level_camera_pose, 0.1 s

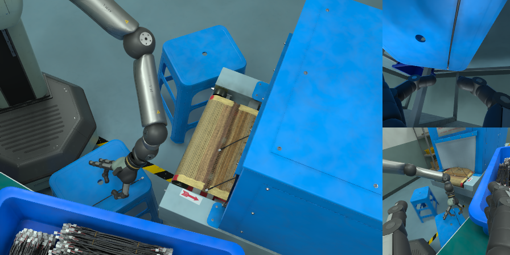R -462 1048 448, 91 20 36, 33 16 -93, 126, tips 0 -75 145, 23 74 147, 0 74 147, -23 74 147. L -179 1497 566, -55 79 -28, 55 9 -83, 30, tips 0 25 129, 23 -103 129, 0 -23 131, -23 -103 129. Camera 2035, 6 88 48, 100 -7 0
R384762362591520536533516407126t500500500i500500500m500500500r500500500 L455874391445579472555509417030t500500500i500500500m500500500r500500500

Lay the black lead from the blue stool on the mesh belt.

L453881391445579472555509417022t500495500i500501500m500505500r500501500
